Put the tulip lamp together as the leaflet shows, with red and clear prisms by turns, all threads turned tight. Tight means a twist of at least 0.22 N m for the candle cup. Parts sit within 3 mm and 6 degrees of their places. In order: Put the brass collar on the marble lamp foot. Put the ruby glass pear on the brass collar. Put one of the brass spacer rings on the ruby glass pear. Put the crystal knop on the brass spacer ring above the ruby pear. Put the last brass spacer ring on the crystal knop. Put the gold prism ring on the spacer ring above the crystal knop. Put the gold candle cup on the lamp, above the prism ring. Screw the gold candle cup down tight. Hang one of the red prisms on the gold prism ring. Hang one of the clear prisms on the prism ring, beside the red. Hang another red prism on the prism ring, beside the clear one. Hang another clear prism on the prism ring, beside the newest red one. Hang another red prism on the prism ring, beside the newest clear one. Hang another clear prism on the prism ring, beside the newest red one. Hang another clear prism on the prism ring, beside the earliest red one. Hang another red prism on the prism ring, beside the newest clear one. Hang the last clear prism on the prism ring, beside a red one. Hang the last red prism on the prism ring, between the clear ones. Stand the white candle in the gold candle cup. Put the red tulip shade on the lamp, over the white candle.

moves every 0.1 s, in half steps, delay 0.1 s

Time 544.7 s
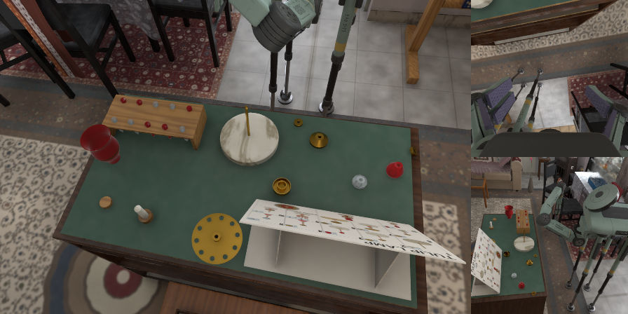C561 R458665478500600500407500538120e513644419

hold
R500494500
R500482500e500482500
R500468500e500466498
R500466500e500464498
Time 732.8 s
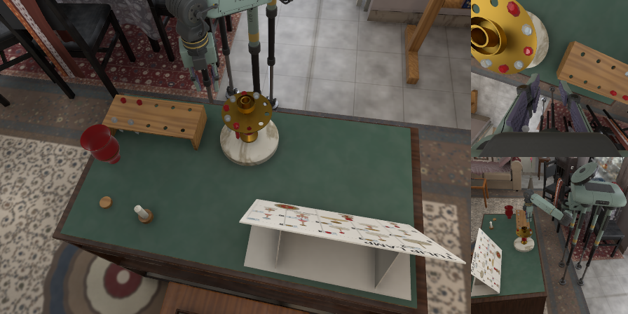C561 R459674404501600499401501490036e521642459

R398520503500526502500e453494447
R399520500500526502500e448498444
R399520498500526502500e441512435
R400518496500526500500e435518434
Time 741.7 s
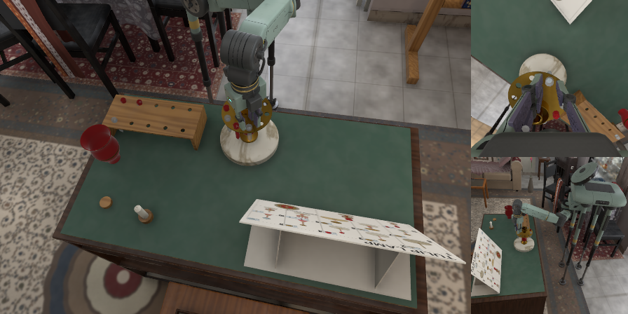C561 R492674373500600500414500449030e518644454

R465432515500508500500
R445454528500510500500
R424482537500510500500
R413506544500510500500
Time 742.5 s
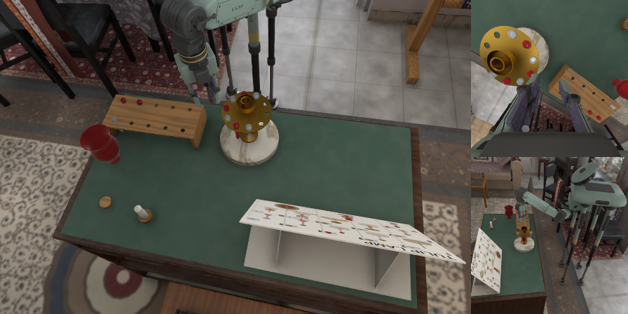C561 R460669389501600500407501464035e515639453

R407528545500514502500
R409526545500514502500
R409526545502514502500
R407528545502514500500
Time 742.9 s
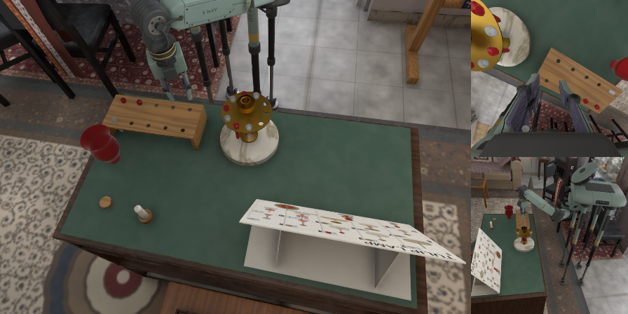C561 R437675400500600500403500476035e510639449

R411528546500514500500
R408528547500514502500
R411528546502512502500e456494469
R411530544502512500500e449510458
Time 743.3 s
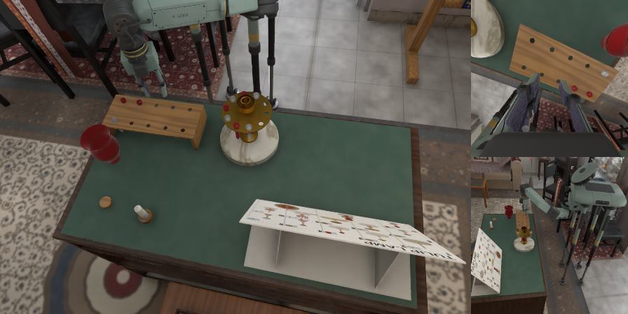C561 R417682410501600500401501485035e501638442

R417536541500512500500e449532450
R428542534500510502500
R448546525502508502500
R469544516500506502500
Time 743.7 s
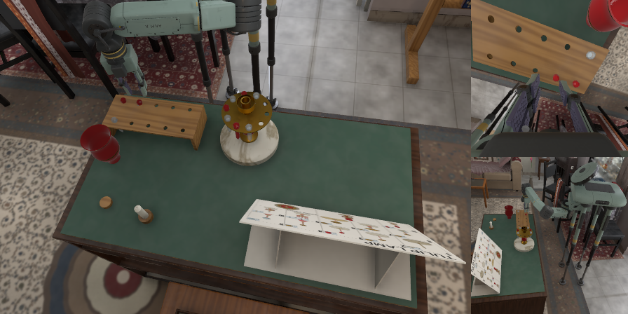C561 R404690416501600500400501492035e491643433

R485536508500504502500
R495526503
R500512500
hold
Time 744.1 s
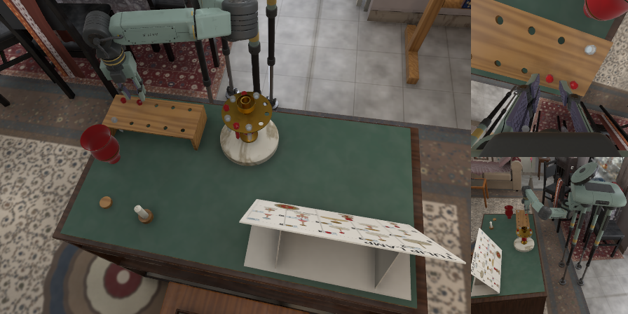C561 R402696417500600500400500494035e490645432

R500500500
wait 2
R500512500
R500526500
R500530500
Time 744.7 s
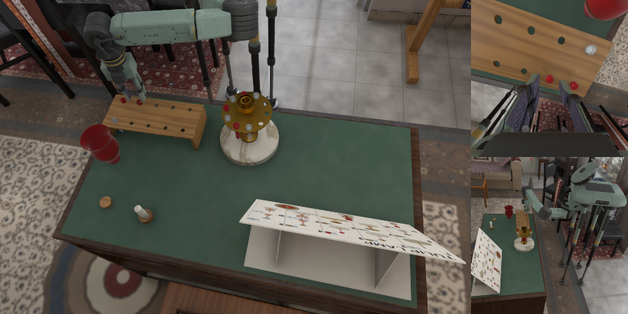C561 R402698417500600500400500494035e491647431

R500528502
R500520502
R500514500
hold
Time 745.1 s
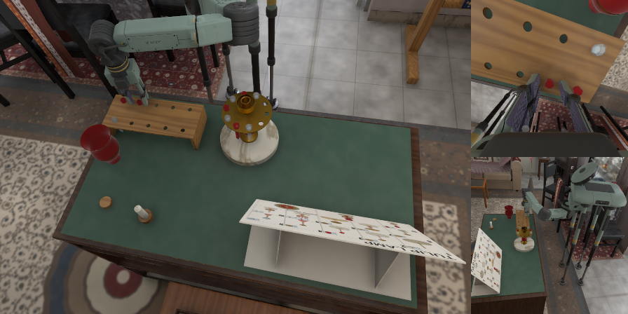C561 R402703418500600500400500494035e491649431

hold
R500500500500500500479
hold
hold
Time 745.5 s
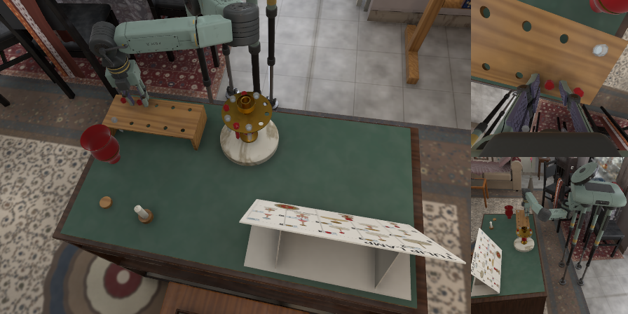C561 R402704418500600500400500494030e491649431

hold
hold
hold
hold
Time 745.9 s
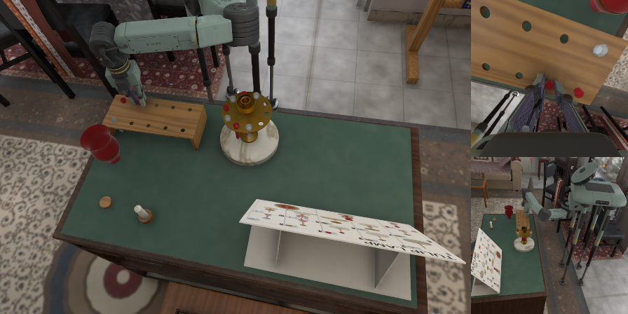C561 R402704418500600500400500494016e491649431

R500500500500502500497
hold
hold
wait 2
R500480500
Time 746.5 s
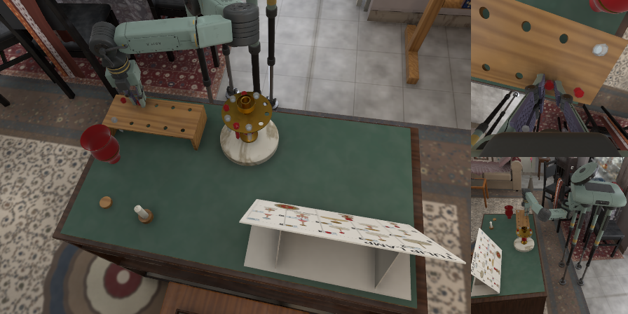C561 R402704418500600500400500494016e491649431

R500456500
R500432500
R500416498500498500500
R509418493500494500500
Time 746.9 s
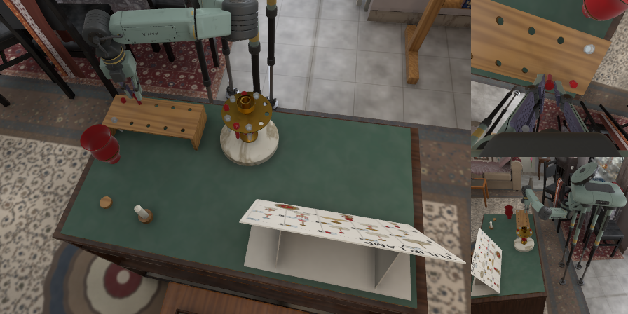C561 R402690417500600500400500494016e490643433

R523428483500490500500
R546442464500482500500
R566454449500476500500
R579466443500474498500e540488530
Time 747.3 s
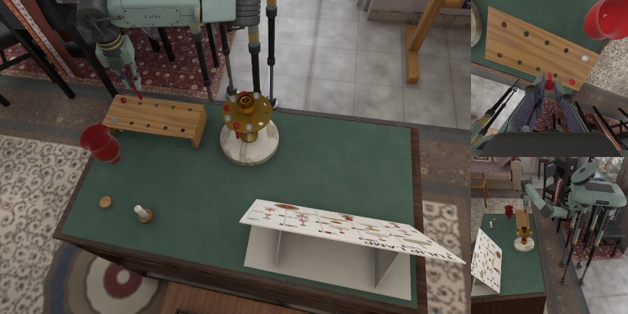C561 R411676410499600500402499481016e495639437

R585472442500472498500e540490530
R587474442500472500500e538494528
R587476442500470500500
R587478444498470498500
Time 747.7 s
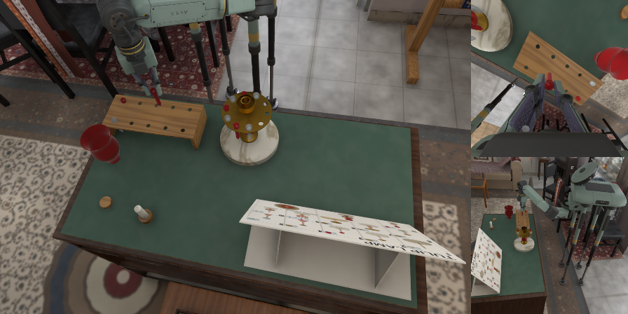C561 R433669396499600501410500457016e503638443

R591478444498468498500
R593476447500468500500
R592476451500468498500
R596476453498468498500
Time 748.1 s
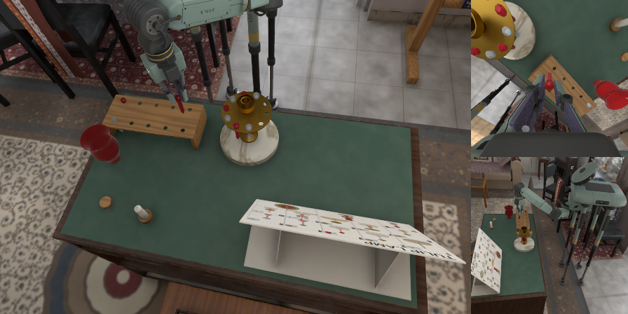C561 R451665386500600501421500439016e507637448

R595476459498470498500
R598476464498470500500
R597478472498470500500
R600478478500470498500
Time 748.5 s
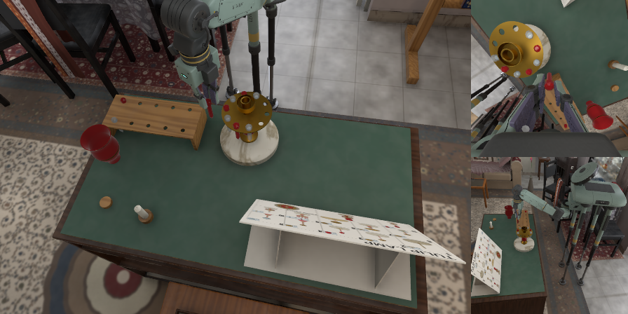C561 R473659378499600500437500422016e510636451

R603480485500472498500
R600490494498474498500
R593502499498476498500e524512518
R568522502500482500500
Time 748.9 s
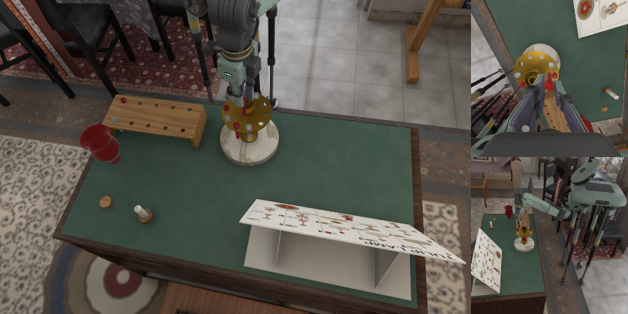C561 R495657376500600500454500411016e514636455

R542536502500486500500
R520534503500492498500
R506526503e510500514
hold
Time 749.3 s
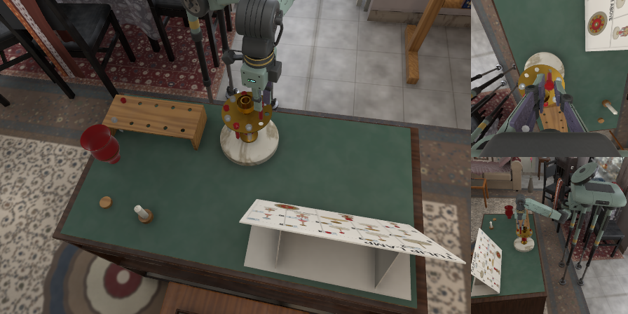C561 R501665377500600500460500408016e518639458

R500502500
R500500500500498500500
hold
R500500500
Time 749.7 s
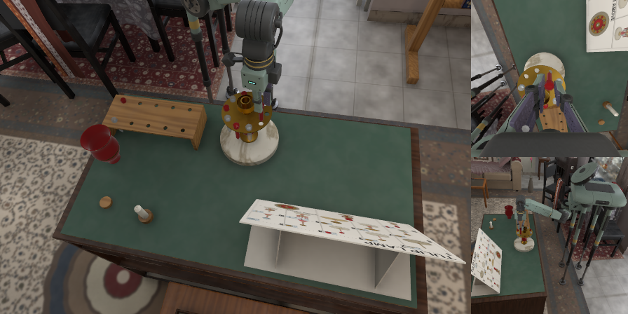C561 R501665377500600500461500408016e518639458

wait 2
R498510498
R498518498
R500524498
R500530500
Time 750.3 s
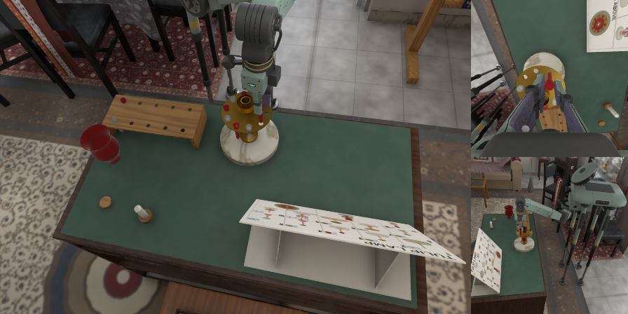C561 R500667376500600500461500408016e519640458

R500542500
R500552500
R500550500
R500540500
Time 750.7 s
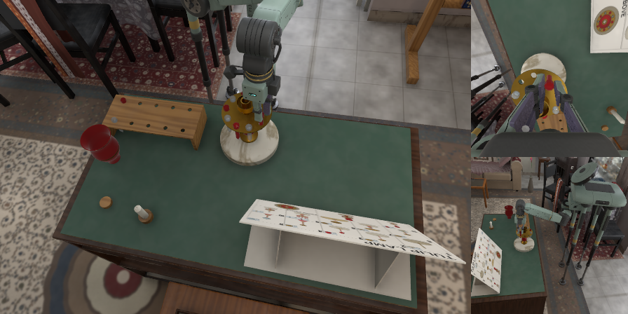C561 R500677376500600500461500408016e523645459

R500526500
R500516500
R500508500
hold
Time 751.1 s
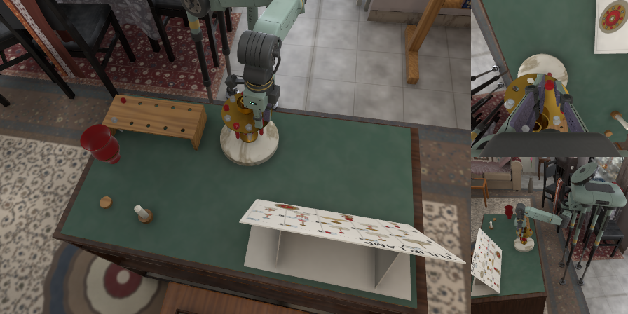C561 R500682376500600500461500408016e524647459

hold
R500500500500502500507
hold
hold
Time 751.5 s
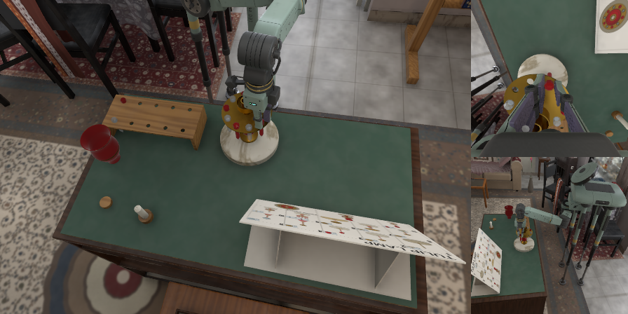C561 R500683376500600500460500408023e524647459

hold
hold
hold
R500480500
R498458500500500500512
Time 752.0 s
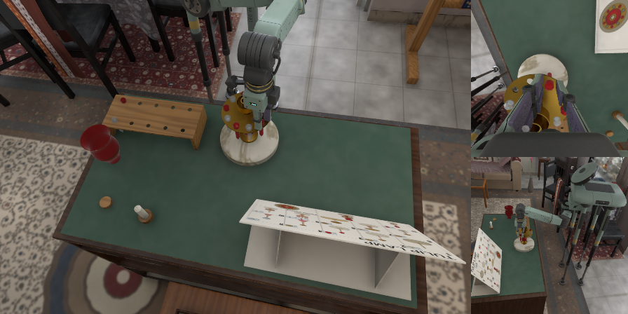C561 R500679376500600500460500408023e524647459

R492436503500502500500
R483422504500506500500
R456434510500510500500
R427458516500514500500
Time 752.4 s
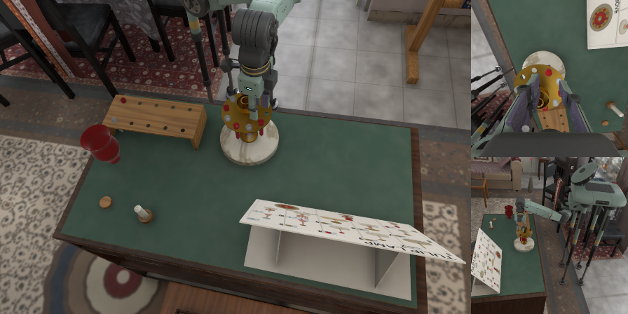C561 R495666378500600500456500410035e519640458

R408484519500516498500
R400504522502516500500
R396516523502516500500
R394522523500518502500
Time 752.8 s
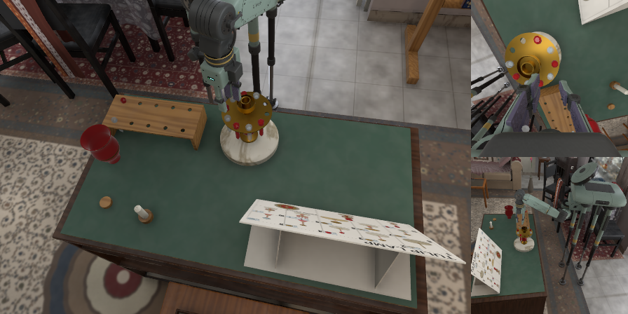C561 R474665382501600501446501416035e515638455

R394524521500518502500
R398524522500518502500e473496474
R398524522500518502500e470496471
R398522522500520500500
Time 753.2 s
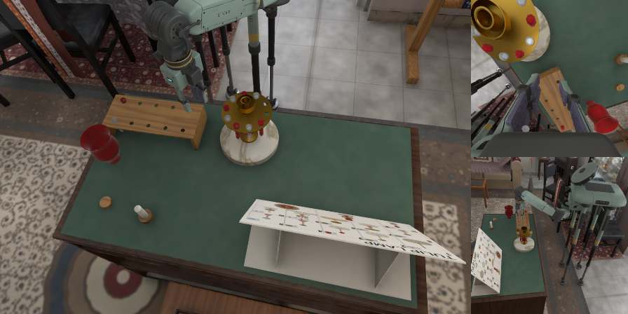C561 R451671387501600500434500424035e510638449

R396524523502520500500
R396524523502518502500
R394524523500520502500
R396522521500520502500
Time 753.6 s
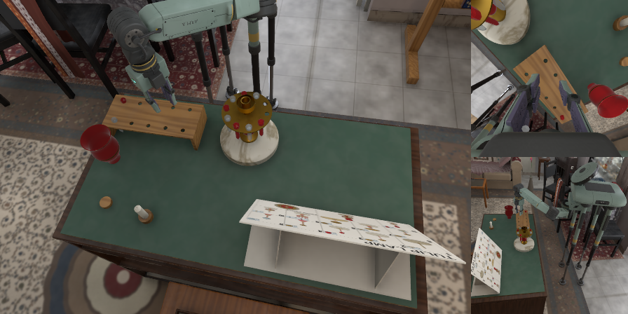C561 R428676392501600500424501435035e499639440

R398522522500518502500
R400524522500518502500
R396524523500518502500
R398526522500516502500
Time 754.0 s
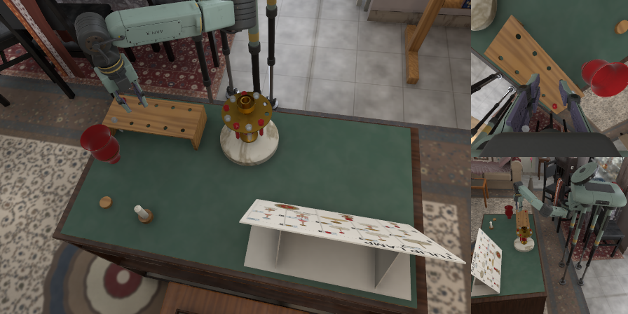C561 R405681397500600500415500447035e485640432

R404534520498516500500
R417540518498514500500
R435544513500512502500e456514484
R458546508500508502500
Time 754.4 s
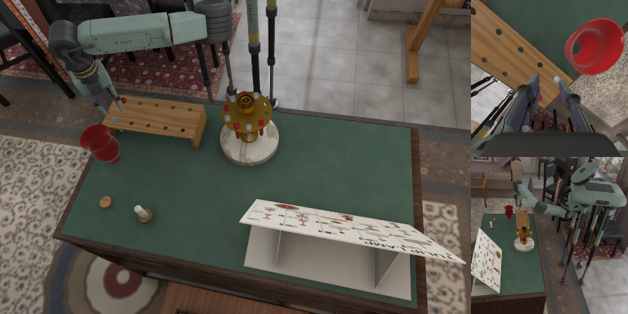C561 R386690401501600500410501456035e471643427

R479536505500506502500
R494524501
R500512500
hold
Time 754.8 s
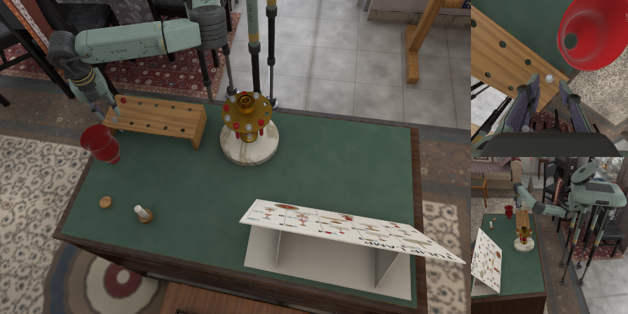C561 R383696401500600500409500459035e470645425

hold
R500500500
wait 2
R500514500
R500526500
R500530498
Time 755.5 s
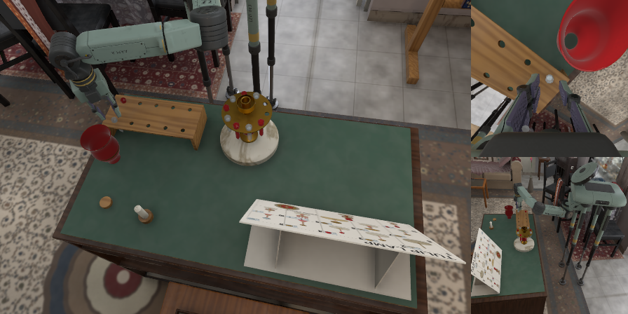C561 R383698401500600500409500459035e470647425

R498526500
R500520500
R500514500
hold
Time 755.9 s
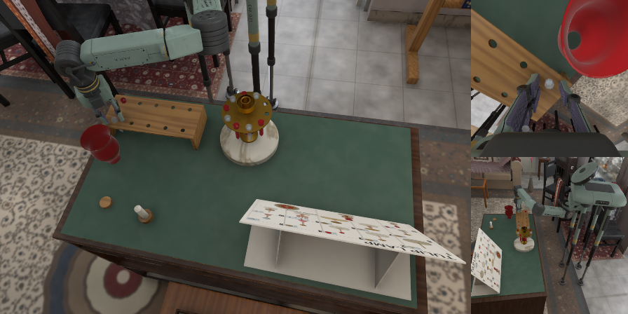C561 R383703401500600500409500459035e470649424

hold
R500500500500500500479
hold
hold
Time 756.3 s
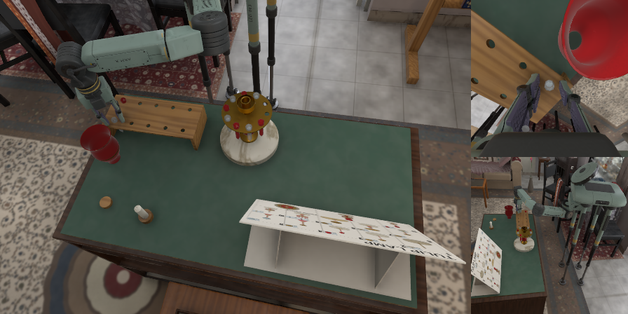C561 R383704401500600500409500459034e470649424

hold
hold
hold
hold
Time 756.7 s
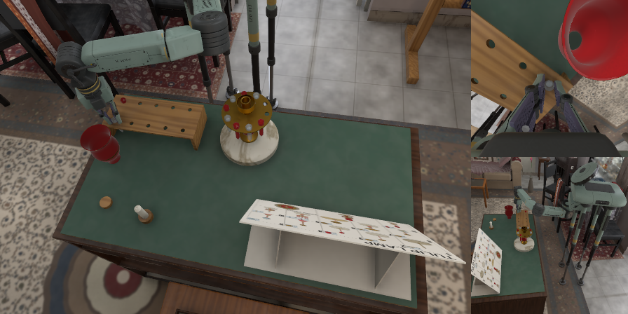C561 R383704401500600500409500459016e470649424

hold
R500480500
R500456500
R500430500
R502412498
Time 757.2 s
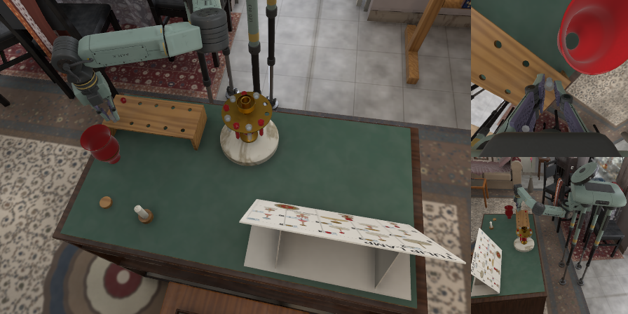C561 R383695401500600500409500459016e470645425

R509402491500492500500
R521402483500484500500
R543420466500478500500
R566442449500476498500
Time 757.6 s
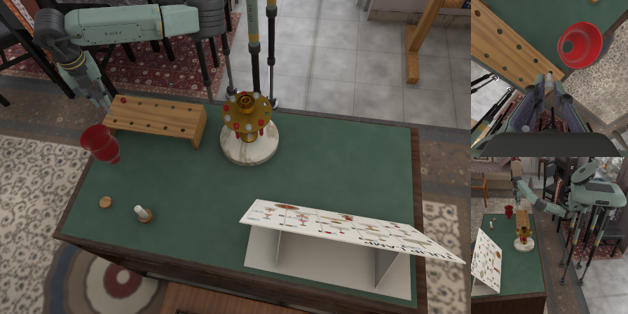C561 R389674397500600500414499449016e470637429

R580464439500474498500
R586476438500472500500
R588484440500472500500
R587488442500472500500
